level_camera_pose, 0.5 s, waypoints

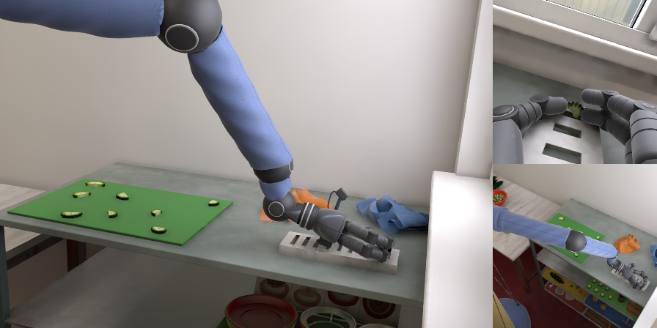R 340 472 1118, 93 25 -26, -21 -21 -96, 19, tips 0 -22 158, 15 18 159, -15 21 160. Base. Camera 515, 1 26 97, 100 -5 0
R585618530593525474479479404019t500500500i500500500m500500500 B500500500

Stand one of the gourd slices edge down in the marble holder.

R584618530593525474479479404018
